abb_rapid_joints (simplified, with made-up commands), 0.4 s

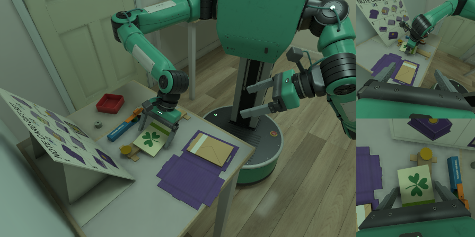R joints 90 28 -98 92 -116 85 66, 691 -144 33, 36 -23 -90, -3 -97 23, 101. L joints 48 31 -20 109 -90 87 -28, 584 124 206, 15 -83 -54, -99 -16 -3, 107. Torso joints 516. Base. Camera 1088 213 598, -61 -39 -68, -50 86 -5
T_ROB_R: MoveAbsJ [90.1,27.7,-97.9,91.7,-115.5,85.5,65.8], v10, fine, tool0;
T_ROB_R: g_MoveTo 101.3;
T_ROB_L: MoveAbsJ [47.8,31.0,-19.8,108.6,-89.9,87.3,-28.1], v10, fine, tool0;
T_ROB_L: g_MoveTo 107.0;
Set_torso [516.3];
Set_base [0.0,0.0,0.0];

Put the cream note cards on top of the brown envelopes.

T_ROB_R: MoveAbsJ [89.6,27.7,-97.7,91.6,-115.8,85.4,65.8], v10, fine, tool0;
T_ROB_R: g_MoveTo 97.3;
T_ROB_L: MoveAbsJ [47.6,31.0,-19.8,108.6,-90.0,87.2,-28.3], v10, fine, tool0;
Set_torso [517.9];
Set_base [-0.1,0.0,0.0];
